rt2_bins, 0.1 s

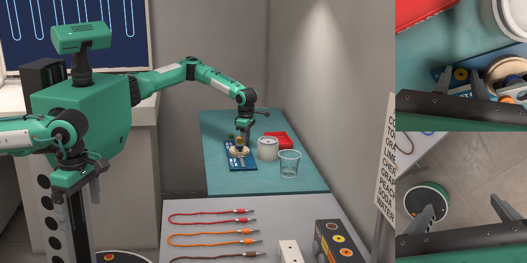R 424 -549 255, 0 0 -100, 0 -100 0, 110. L 526 455 27, 0 0 -100, -9 -100 0, 35. Base. Camera 1022 -1252 812, -36 85 -38, 92 38 -2

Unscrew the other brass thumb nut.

0 128 128 128 128 128 128 0 128 128 138 128 128 117 173 128 128 128
